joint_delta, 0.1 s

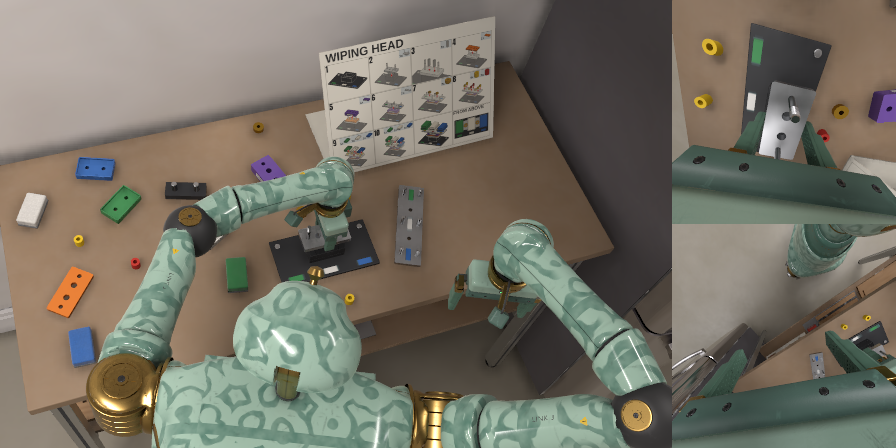R joints 20 134 7 131 164 -91 60, 300 -323 307, 0 0 -100, 0 100 0, 110. L joints 91 -2 -92 60 117 -102 27, 538 -40 69, 1 -1 -100, 92 40 0, 50. Torso joints 321. Base. Camera -275 2 1506, 50 -4 -86, 8 -99 9

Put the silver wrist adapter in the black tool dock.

L494499499497492506495490 B500500500
